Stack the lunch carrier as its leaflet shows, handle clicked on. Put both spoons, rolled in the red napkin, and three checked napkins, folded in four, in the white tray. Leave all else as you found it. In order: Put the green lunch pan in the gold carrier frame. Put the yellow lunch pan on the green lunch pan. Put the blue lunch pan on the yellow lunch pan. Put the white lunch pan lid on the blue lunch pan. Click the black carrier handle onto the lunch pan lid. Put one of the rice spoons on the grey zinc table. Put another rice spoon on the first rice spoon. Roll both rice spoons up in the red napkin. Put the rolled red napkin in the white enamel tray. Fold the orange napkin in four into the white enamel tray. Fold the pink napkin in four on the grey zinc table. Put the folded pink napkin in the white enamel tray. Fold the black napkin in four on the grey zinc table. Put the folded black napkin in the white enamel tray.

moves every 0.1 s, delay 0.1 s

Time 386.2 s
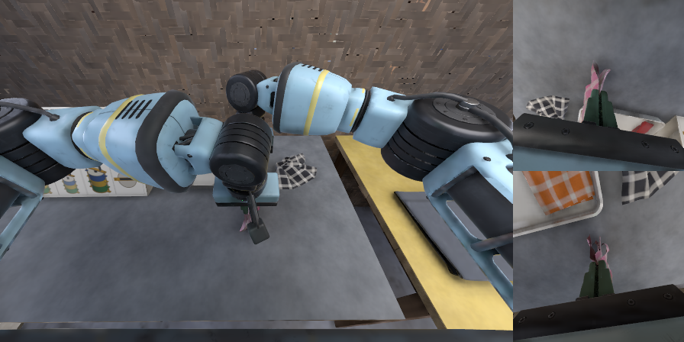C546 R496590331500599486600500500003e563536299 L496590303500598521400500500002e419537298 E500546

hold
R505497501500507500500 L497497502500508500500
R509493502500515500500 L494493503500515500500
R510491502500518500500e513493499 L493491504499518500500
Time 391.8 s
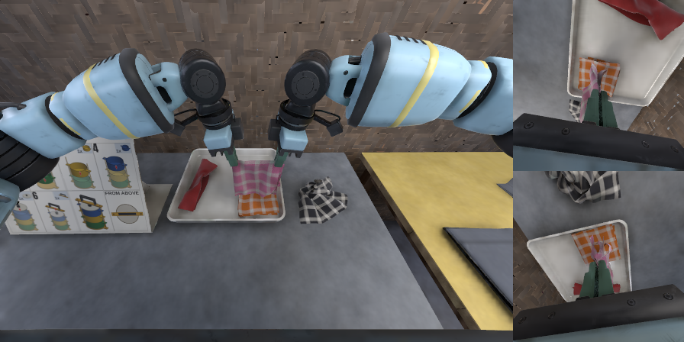C546 R515580335486598512499512401003e591525292 L486580335515598511500488599002e410539295 E500546

R501500525509500500500e496498501 L499501525510500501500
R501500525509500499500e495497501 L499500526509499501500
R501500525509500499500e495497501 L499500526509499501500
R501500526509500499500 L499500525509500501500
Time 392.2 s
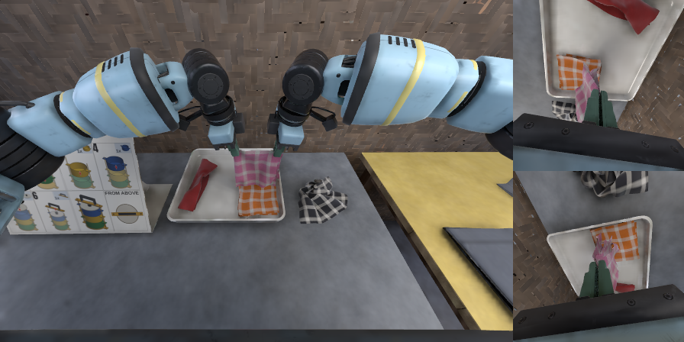C546 R515580345487596524500524403003e589524293 L486580345514596524500476597002e412539296 E500546

R501499526509500499500 L499500525509500502500
R501501525509501499500 L499501525509499502500
R501500526509501500500 L499501526509499501500e504499501
R501501525509500500500 L499502526509500500500e504498501
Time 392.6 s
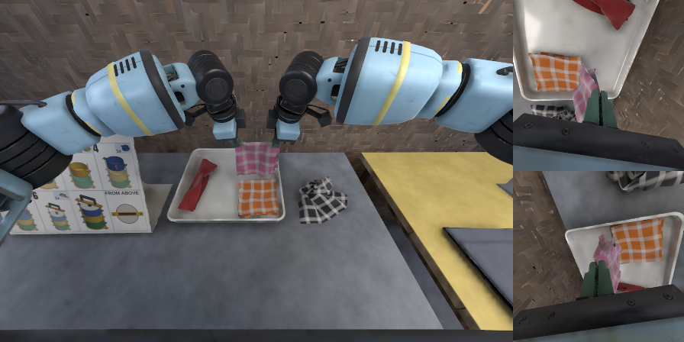C546 R515580356488592536500536407003e587525294 L486580356512592536500464593002e414538296 E500546

R501503525508500499500 L499503525509500501500
R501503525508501499500 L499503525508499501500
R501504525508501499500 L499504525508499501500
R501503525508500499500 L498503525508499501500
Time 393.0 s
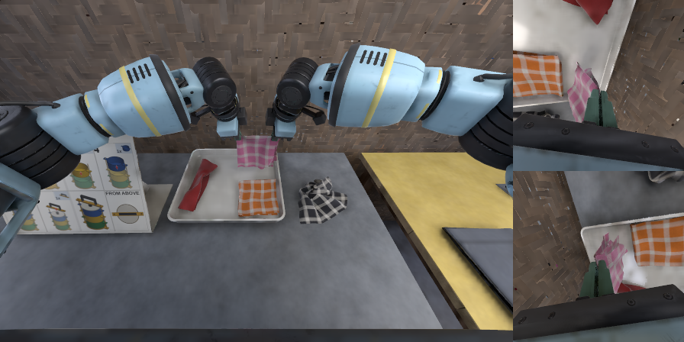C546 R515582367489588546500547412003e583528295 L487582367512588547500453588002e417540297 E500546

R501503525508500500500 L498503524508500500500
R500503525508501500500 L498503525508500500500
R501503525508501499500e491503502 L498504525508499501500
R501503525508501499500 L499504525508499501500
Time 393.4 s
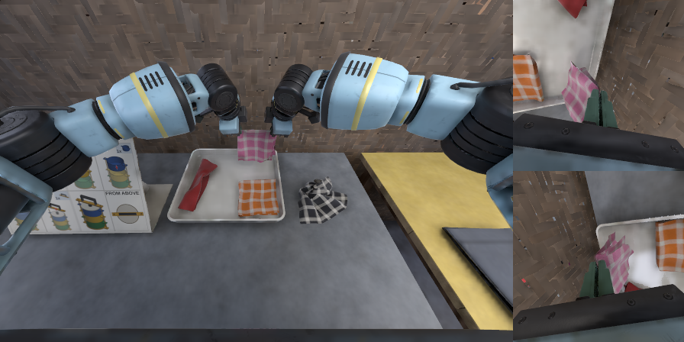C546 R515583377489582556500556417003e580530296 L486583377511582556500444583002e420542298 E500546

R501503523508500499500 L499504522507499501500
R501505516 L499505516505499500500
R501507511502500500500 L499507511503500500500
R501507509502500500500 L498507508502500500500
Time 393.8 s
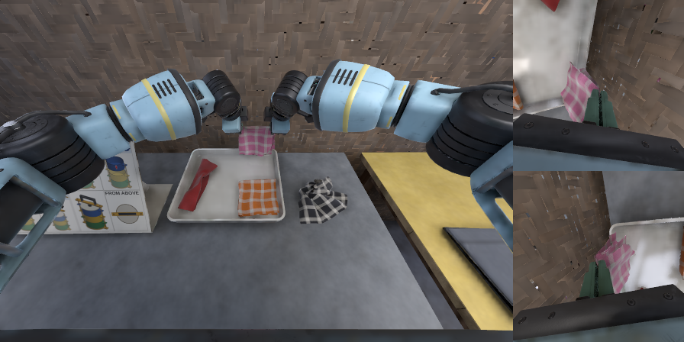C546 R515585384489578561500562421003e576533297 L486585385511578562500438578002e423544299 E500546

R501507508 L499507508
R502508508501501500500 L499508508
R502507509502501500500 L499508509502500501500
R501507509 L499508509
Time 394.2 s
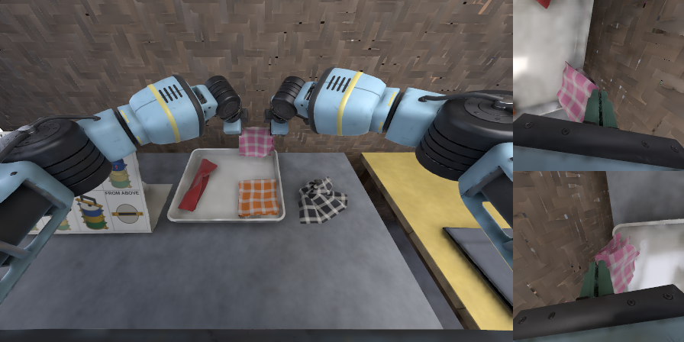C546 R515588388489577563500563423003e574536298 L486588388511577563501436577002e425546299 E500546

R501507507 L498507507501499500500
hold
hold
L499500500
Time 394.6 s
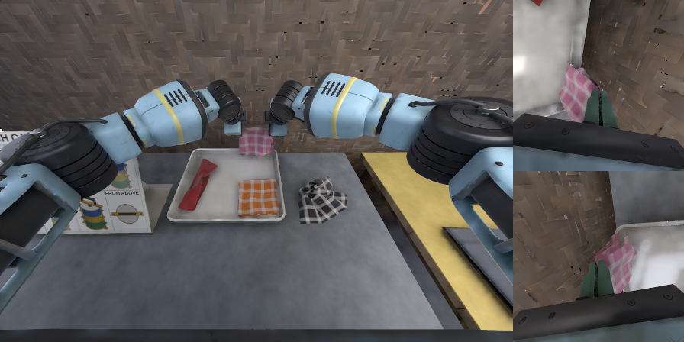C546 R515590390489577564500564423003e573537298 L486590390511576564500436577002e427547299 E500546

hold
hold
hold
hold
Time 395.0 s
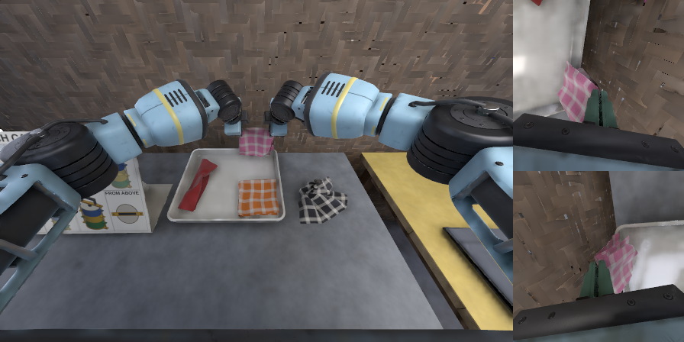C546 R515590390489576564500564423003e573537298 L486590390511576564500436577002e427547299 E500546

hold
hold
hold
hold
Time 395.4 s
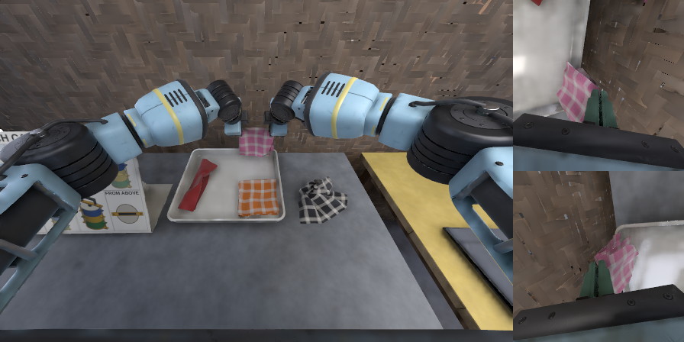C546 R515590390489576564500564423003e573537298 L486590390511576564500436577002e427547299 E500546

hold
R501505498 L499506497
R501509495 L499510495e495501499
R501512494 L499513493
R502512493 L499511493
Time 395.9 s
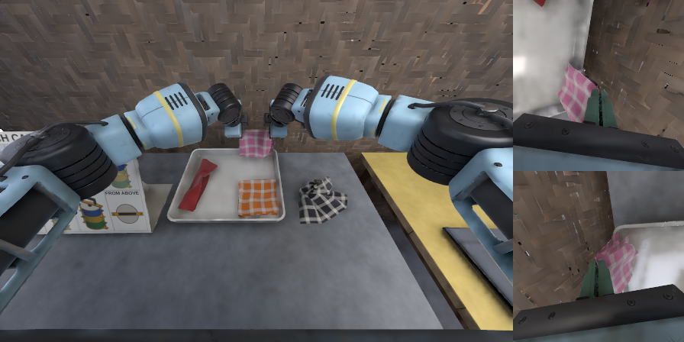C546 R515592388490576564500564423003e574538298 L486592388511576564500436577002e425548299 E500546

R502512491 L499513492
R501512490e506499499 L499512491
R501512490 L499512489
R501512489 L499512489
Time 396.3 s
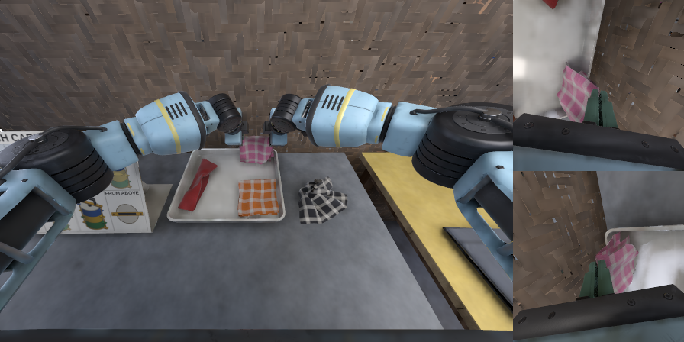C546 R515597385490576564500564423003e576539298 L486597385511576564500436577002e422550298 E500546

R501512489 L499512489
R501512489 L499512489
R501512489 L499512489
R501512489 L498513490
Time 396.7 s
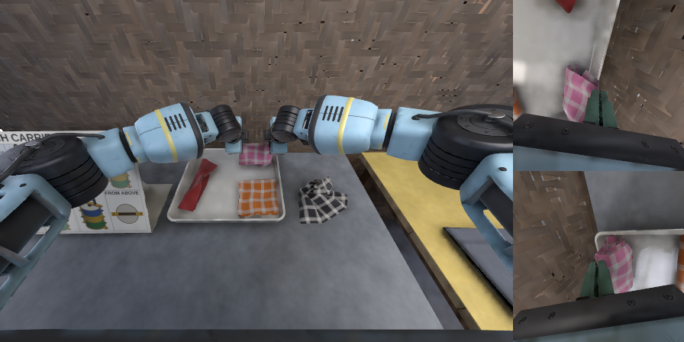C546 R515602380489576564500564423003e579540298 L486602380511576564500436577002e420553298 E500546

R501512489 L499513489
R501512489501500500500 L499512489501500501500
R501512489 L499512489
R501512489 L498512489
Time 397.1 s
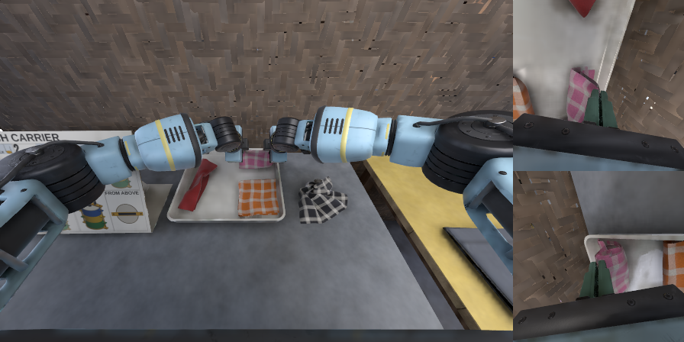C546 R515607375489576564500565424003e582542297 L487607375511576564501435576002e417555297 E500546

R501512489 L499513489501499500500
R501512490 L499513489e495504498
R501512490501501499500 L499513489
R501512489 L499511490
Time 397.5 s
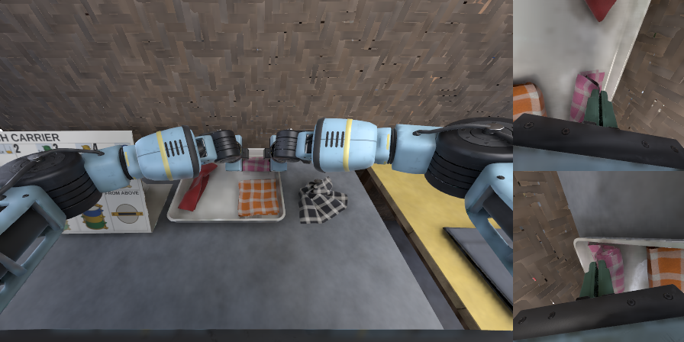C546 R515612371489576564500565424003e583545297 L486612371511575565500434575002e415557296 E500546

R501512489501500500500e503503499 L498512490
R501510490 L498511490501500500500
R501509491501500500500 L499510490
R501511490 L499511490
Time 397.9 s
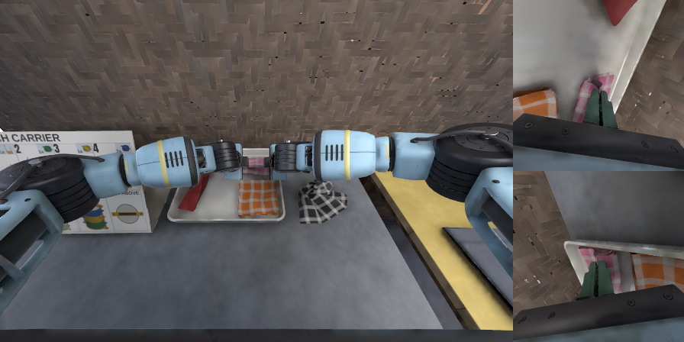C546 R515617367489575566500566425003e584547297 L486617367511574566500434575002e413560295 E500546

R501511490 L499511490501499501500
R501510491 L499510491
R501506495 L499507494
R501502498501500500500
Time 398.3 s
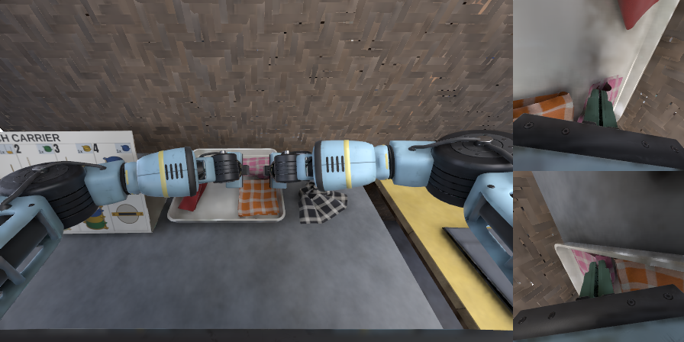C546 R515621363489574566500566425003e585549296 L486621363511574567500433574002e413563294 E500546

L498501500500500500500
hold
hold
R501498498500501499500 L498499498
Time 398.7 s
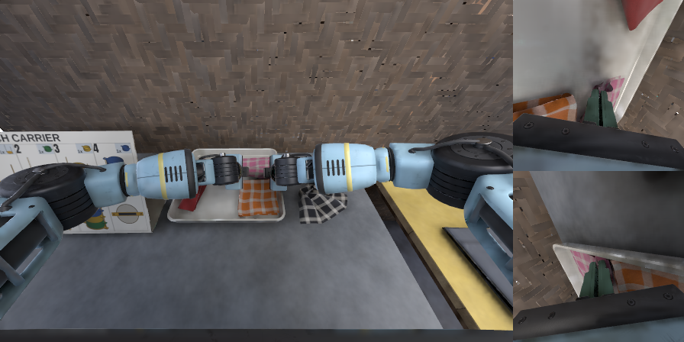C546 R515622362489574566500567426003e586550296 L486621362511574567501433574002e412563294 E500546

R501497496501501499500 L498497496501499500500
R501496495 L498496495
R502496495501500500500 L498497494501499501500
R502496496502500500500 L499498495501500501500
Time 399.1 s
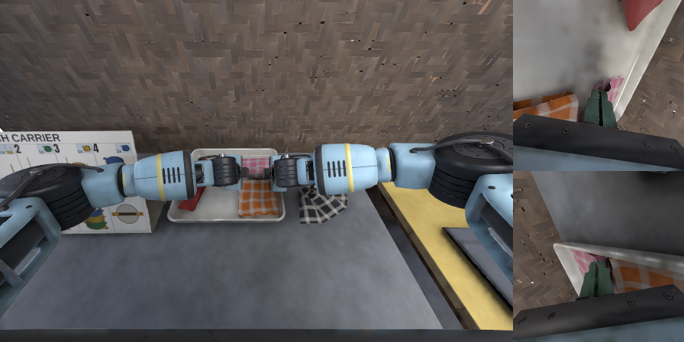C546 R515620360489573567500568426003e587549296 L486620361511573567500432573002e411563294 E500546

R502497495 L499498495501500500500
R501498495 L498498495502499500500
R501498496501501499500 L498499495
L498500497
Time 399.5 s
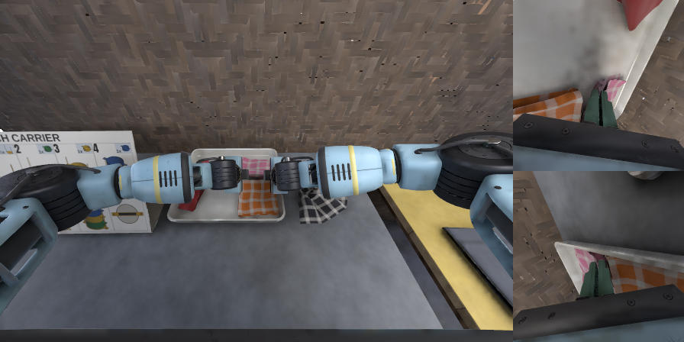C546 R515619358489572568500569427003e588549296 L486619358511571569500430572002e410563293 E500546

R501499499
hold
hold
R501500502500500500510 L498500502500500500510
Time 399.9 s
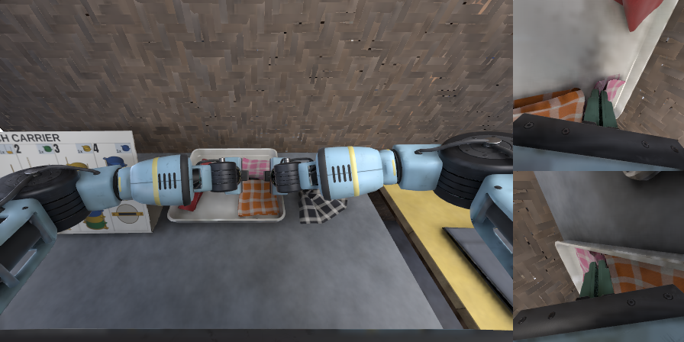C546 R515619358490572569500569428003e588549296 L486619358511571569500430572002e410563293 E500546

R501500503500500500515 L498500503500500500516
R500500503 L500500503
R499498502 L501499502
R500495498 L501495498499500500500
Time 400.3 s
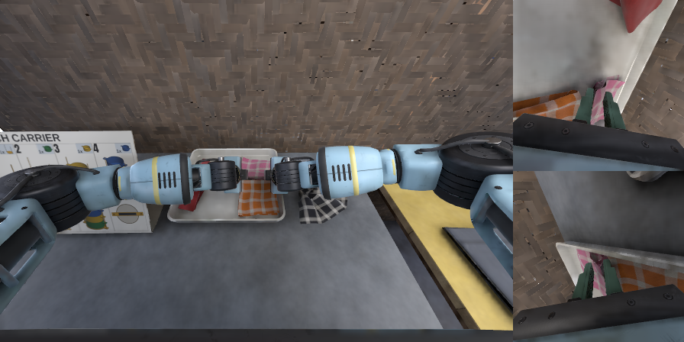C546 R515619359490572569500569428018e588549296 L486619359511571569500430572018e410563293 E500546

R500491494499500500500 L500491493498500500500
R500489492498500500500e502488500 L499489491498500500500
R501488492497500500504 L499488492497500500503
R502486492495500500500 L499485493495500500500e498486502
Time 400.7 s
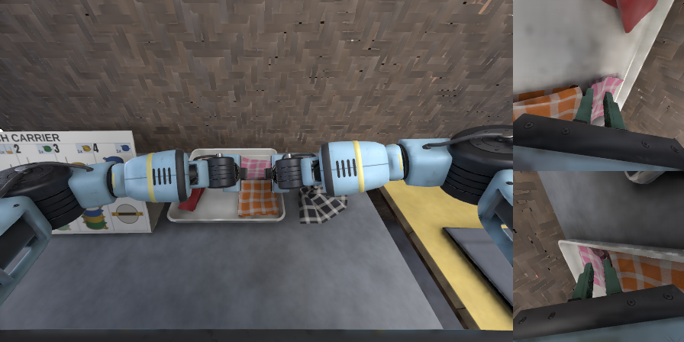C546 R515615356489574567500567426022e589545295 L486615356511574567500433574021e408560293 E500546

R503483493493500500500 L498482494493500500500
R503481494492500500500 L497482493492500500500
R503482494492500500500 L497483493492500500503
R502481494492500500500 L497481494492500500500
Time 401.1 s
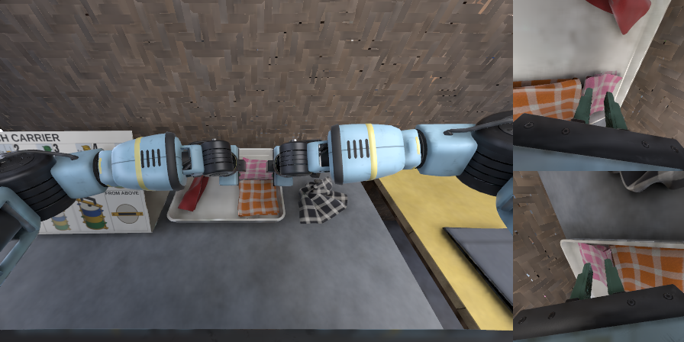C546 R517607353489580559500559419022e591538294 L484607353511580559500441581024e407554294 E500546

R503483494492500500503 L497483494493500500500
R502489496 L498488497495500500500
hold
hold
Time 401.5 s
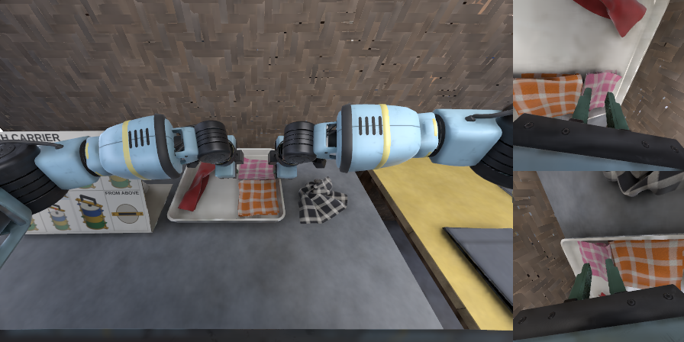C546 R517602351489584553500553415025e592535294 L484602352511584552500447585024e406551294 E500546

hold
hold
hold
R509499498495501501500 L507499495496495498500
R518497496491502502500 L514497491492489496503
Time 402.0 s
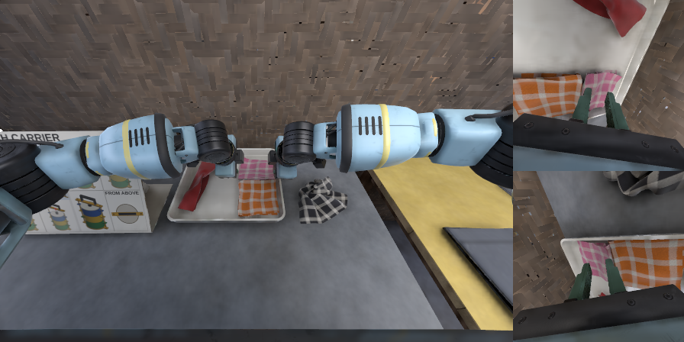C546 R519602351489586551499551414025e593535293 L485602351510585551497449586024e408551294 E500546

R523496496490503502500 L518496490491487495500
R523496495489503502503e515496493 L518496490490487495500
R521496495489503502500e514496493 L517496490490488495500
R521496495490503502504e513497493 L517496491490488495500e518497505
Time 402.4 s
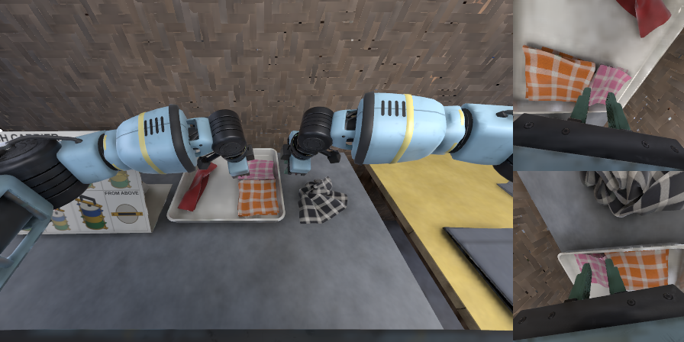C546 R528600349488592537494537407028e600533290 L492600346508591540477463590027e415551297 E500546

R522496495489503502500 L517496491490487495500
R522496495489503502500 L518496490490487495500
R521497495489502502500 L517497489490488495503
R521495496490502502500 L517495490491488495504
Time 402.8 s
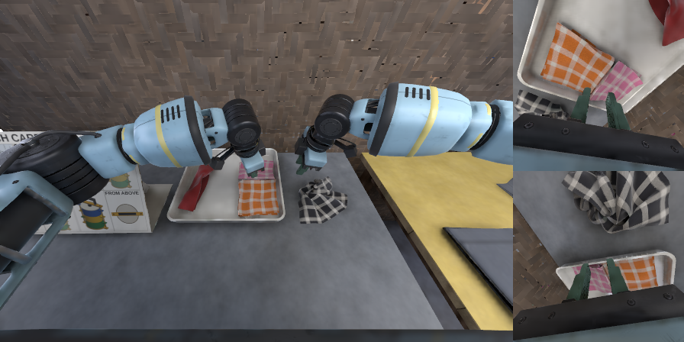C546 R536599347487596525489523403029e604533288 L499599343509595529460477589027e421550298 E500546

R521495495490503502500 L517496490491488495500
R522496495489503502503 L518496490490488495500
R521496495489503502500 L518496490490488495500
R521496495490503502500 L518496490491487496500
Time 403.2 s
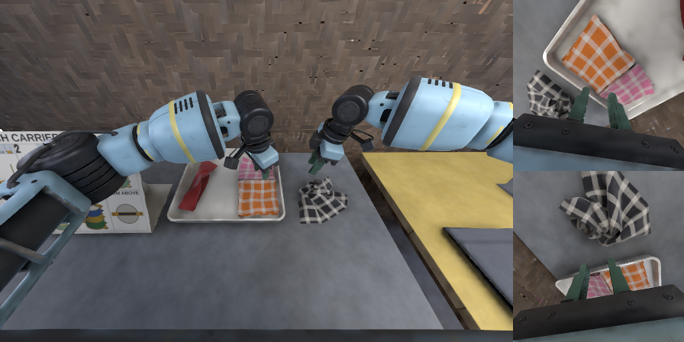C546 R547597345484598508484506401032e609535285 L507597338512598516441494581031e430551299 E500546

R520499495494503501500e510500493 L520500488494485497500
R520503494498504501500e513500491 L521503487497484499503
R519505494500504500500e514501490 L521505487499484500500
R520505494500504500503e514501489 L522505487500484500500e519499500
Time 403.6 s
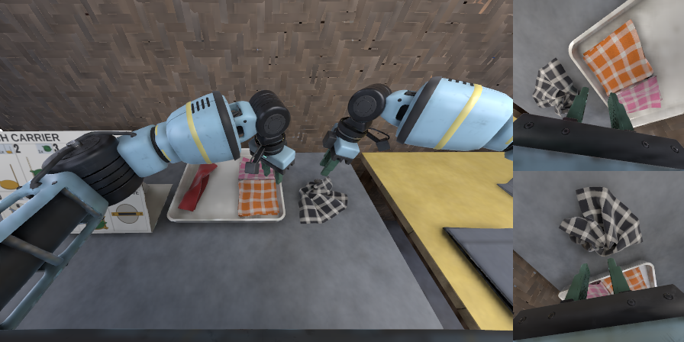C546 R555597342483598504479500402032e614535281 L516597333511599512424500565034e438552299 E500546

R519505494500504500500 L522505487500484500500
R518504495500503500500 L521504487500483500500
R519507494500503500500 L521507486499483501500
R519505494500504500500 L521505487499484501500
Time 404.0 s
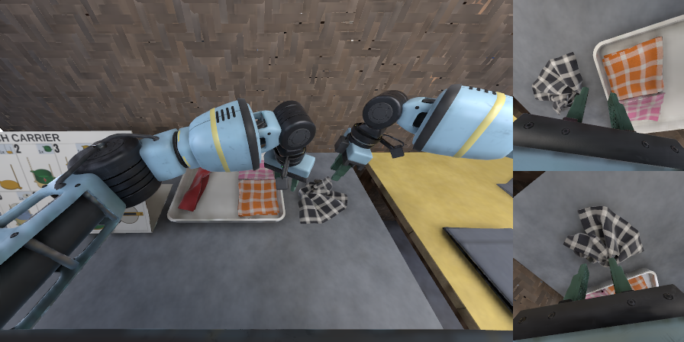C546 R563600340483598505474500404035e620536276 L525600327507599514410500545034e447553299 E500546

R519505494500504500500 L521504486499484500500
R519505495500504500500 L521505486499483500500
R519505494500504500500 L521505486499483500500
R519505494500503500500 L521505486500484500500
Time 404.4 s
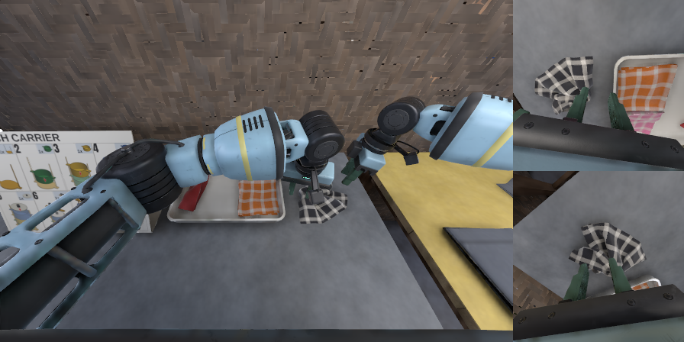C546 R572602337483598506468500405035e625538271 L534602321503599514402500521034e457554297 E500546

R519505494500503500500e509500490 L521505486500484500500
R518505495500503500500 L520505487499484500500
R511503497500502500500 L513503492500490500500
L505500497500497500500
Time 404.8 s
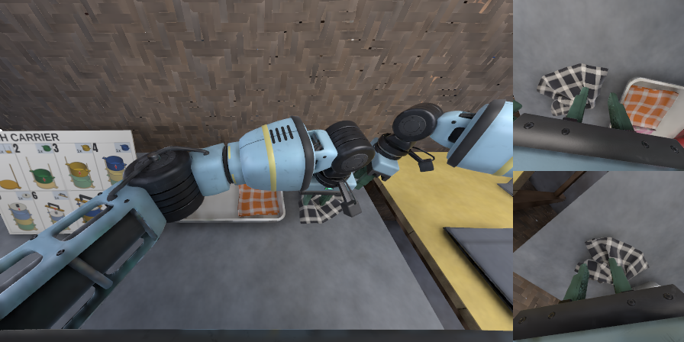C546 R578603335483598507464500407035e629538267 L542603316500599514400500500034e466555294 E500546

R500500500 L500500500
hold
hold
hold
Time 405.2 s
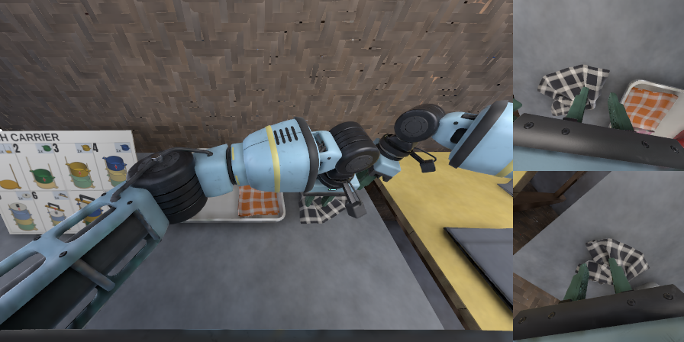C546 R579603335483598507464500407035e629538267 L542603316500599514400500500034e466555294 E500546

hold
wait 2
L499500501
R499500501 B499499500
R498500502 L498500502e498496501 B498498500
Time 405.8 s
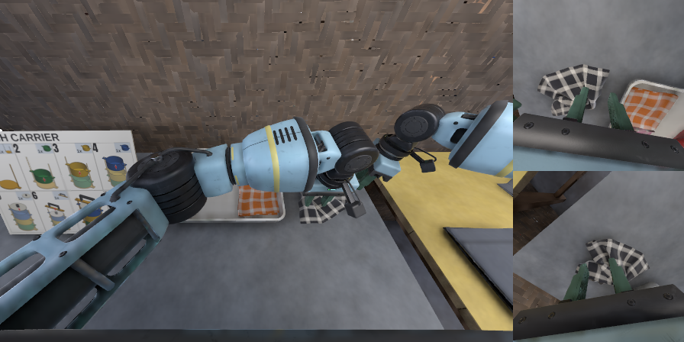C546 R578603335483598507464500407035e629538267 L541603316500599514400500500034e466555294 E500546

R497500502 L497500503 B497497500
R496500503 L496500504 B496496500
R495500505 L495501504 B495495500
R494499506 L494500505 B494494500
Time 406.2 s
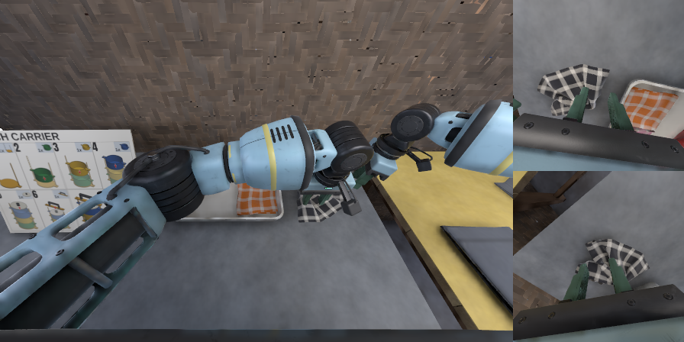C546 R577603337483598507464500407035e628538269 L540604318500599514400500500034e464555295 E500546

R494500506 L493499506 B493493500
R493500507 L493499508 B493492500
R491500508 L492500508 B492492500
R491500509 L491501509 B491491500
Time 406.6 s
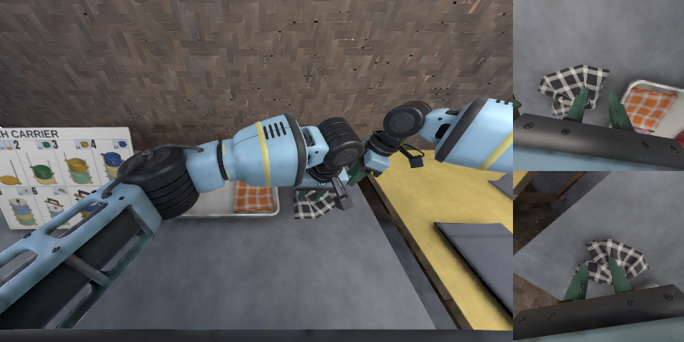C546 R574603340483598507464500407035e625538272 L537603321500599514400500500034e462555296 E500546

R490500509 L490500509 B491490500
R490499510 L490499510 B490490500
R490500511 L490500511 B489489500
R489500511 L488500511 B489489500
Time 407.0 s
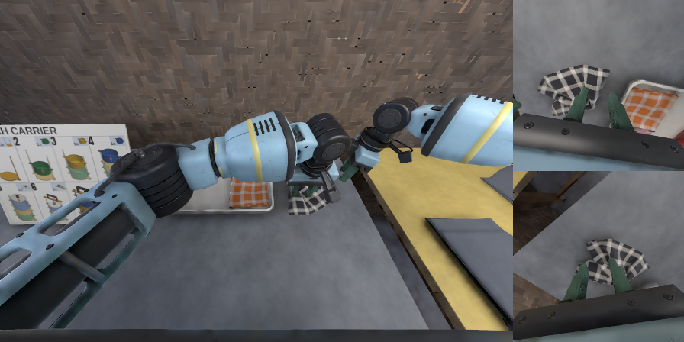C546 R569603344483598506464500407035e620538276 L532604325500599514400500500034e458555296 E500546

R488500511 L488500511 B489488500
R488500512 L488500512 B489488500
R488500512 L488500512 B488488501
R488500512 L489500511 B488488500
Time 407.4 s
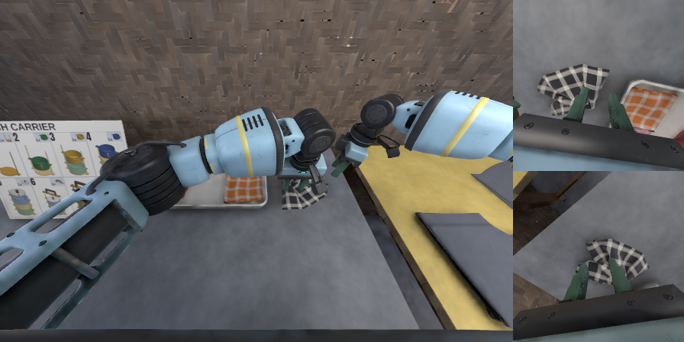C546 R564603349483598506464500407035e615539281 L527604330500599514400500500034e454555297 E500546

R488500511e485496511 L488500511 B488488500
R489500511e485497511 L488500512 B488488500
R488500512 L488500512 B488488500
R488501511 L488500512 B489488500
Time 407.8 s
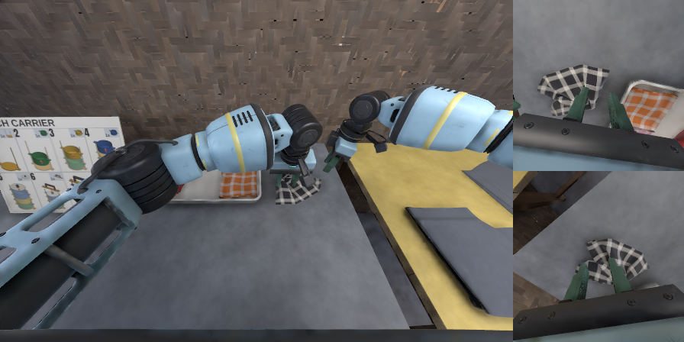C546 R559604354483598506464500407035e609538285 L522604335500599514400500500034e451555298 E500546

R488499512 L488500511 B489488500
R489500511 L489500511 B490489500
R490500510 L489500510 B490489500
R490500510 L490500510 B490490500
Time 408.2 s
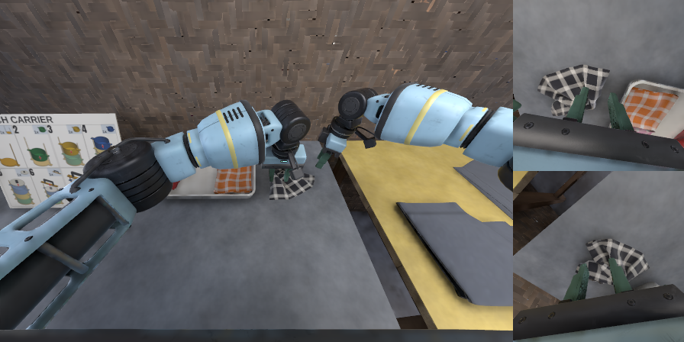C546 R554603359483598507464500407035e603539289 L517603340500599514400500500034e448555299 E500546

R491500509 L491500509 B491491500
R491500508 L492500508e495496501 B492491500
R492500508 L492500508 B492492500
R493500507 L493500507 B493493501
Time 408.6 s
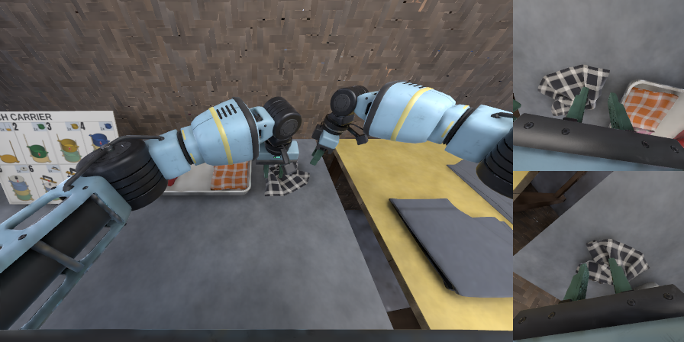C546 R550603362483598506464500407035e597540292 L514603343500599514400500500034e446553299 E500546

R494500506 L494499505 B494494500
R494500506 L494500505 B495494500
R496500504 L495501505 B496496500
R497499503 L497500504 B497497500
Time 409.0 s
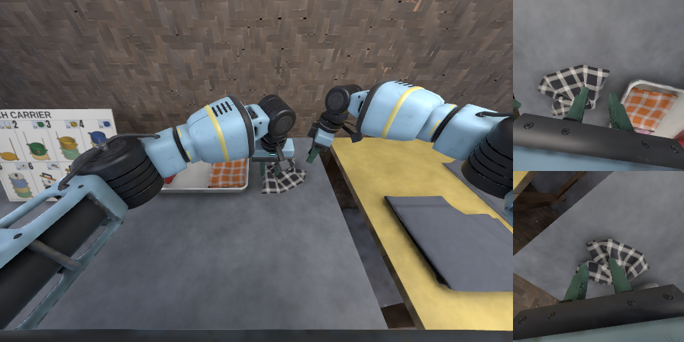C546 R548603365483598507464500407035e594540293 L511603346500599514400500500034e445553299 E500546

R497500502 L498500502 B497498500
L499500501
R500500501
hold
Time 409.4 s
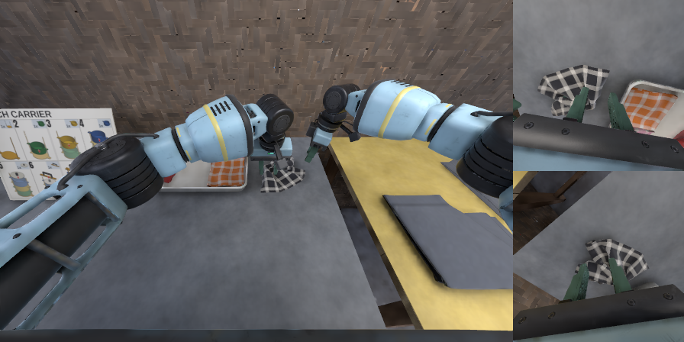C546 R548603365483598507464500407035e593541294 L511603346500599514400500500034e445553299 E500546

hold
hold
hold
L501513500498500500500
L503526500496500500500
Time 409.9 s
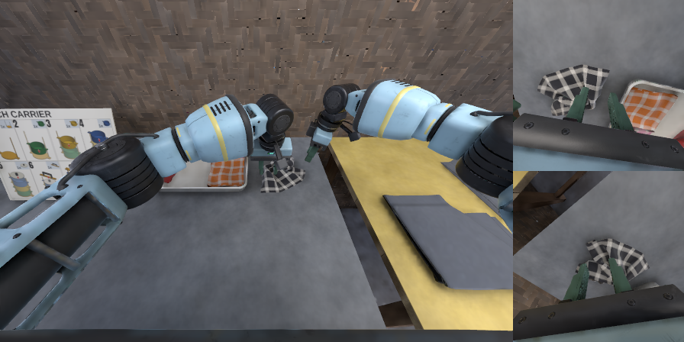C546 R548603365483598507464500407035e593541294 L511603346500599514400500500034e445553299 E500546

L504533500495500500500
L504531501496500500500
L503531500496500500500
L502529499496500500500
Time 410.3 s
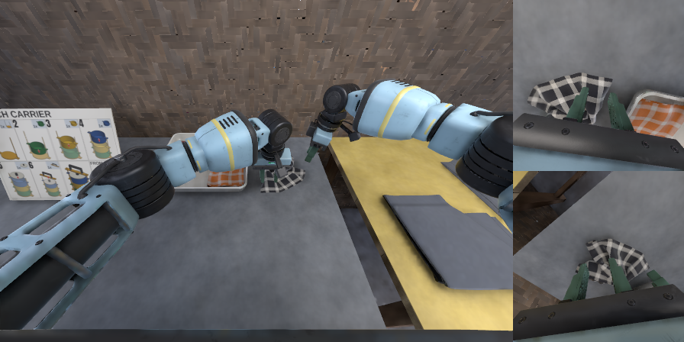C546 R548603365483598507464500407035e593541294 L512617346500600507400500500034e451561297 E500546

L502522500
L501515500
L500511500
L500510500
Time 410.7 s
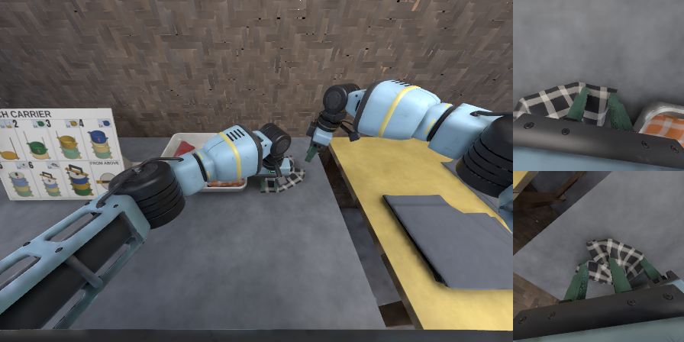C546 R548603365483598507464500407035e593541294 L513626346500600504400500500034e453565296 E500546

L500506500
L500502500500500500503
hold
L500502500500500500497
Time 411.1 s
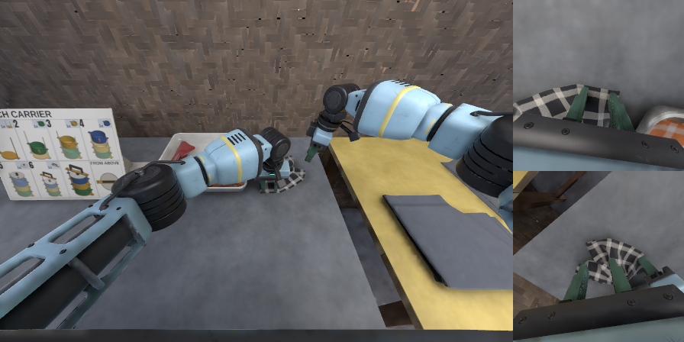C546 R548603365483598507464500407035e593541294 L513627346500600504400500500037e453565296 E500546

hold
hold
hold
L499502500500500500496
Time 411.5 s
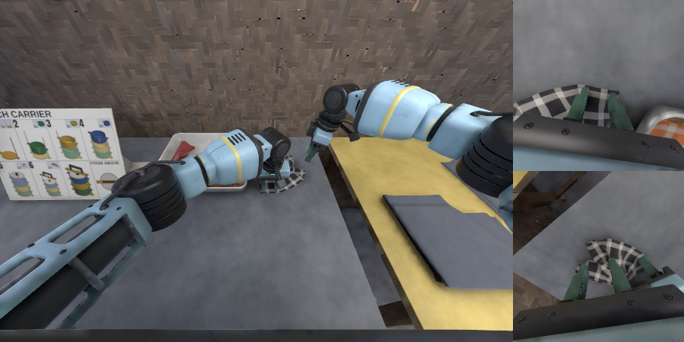C546 R548603365483598507464500407035e593541294 L513627346500600504400500501034e454565296 E500546

hold
hold
hold
L499502500500500500494
